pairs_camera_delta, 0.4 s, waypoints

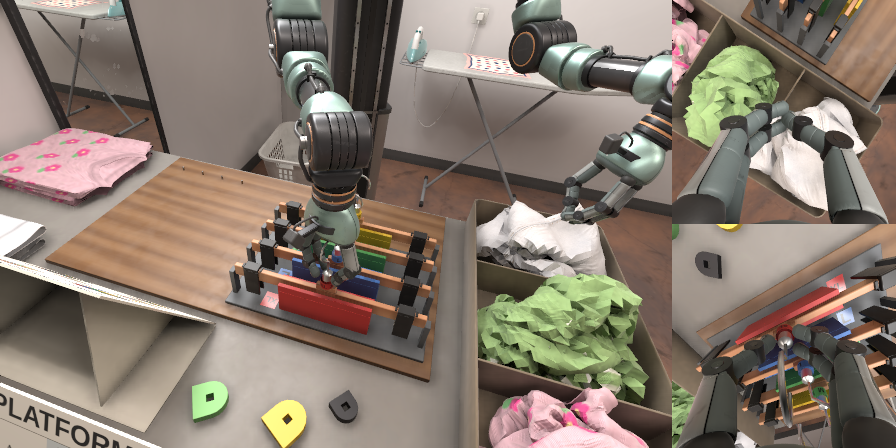R -13 78 577, -6 76 64, -75 -46 48, 18, tips 0 -18 146, 12 17 146, -12 17 147. L 407 -17 605, -47 74 49, -23 -64 74, 0, tips 0 6 144, 12 -3 146, -12 -3 146. Base. Camera 1397, 6 -76 -64

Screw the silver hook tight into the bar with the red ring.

R: position x=+1 y=-1 z=+1 rotation rx=+3.4 ry=-39.2 rz=-33.0 grip=-1 thumb thumb_x=+0 thumb_y=+0 thumb_z=+0 index index_x=+0 index_y=+0 index_z=+0 middle middle_x=+0 middle_y=+1 middle_z=+0 | L: position x=+0 y=+0 z=+0 thumb thumb_x=+0 thumb_y=+0 thumb_z=+0 index index_x=+0 index_y=+1 index_z=+0 middle middle_x=+0 middle_y=+1 middle_z=+0 | base forward=+0 left=+0 turn_left=+0.0
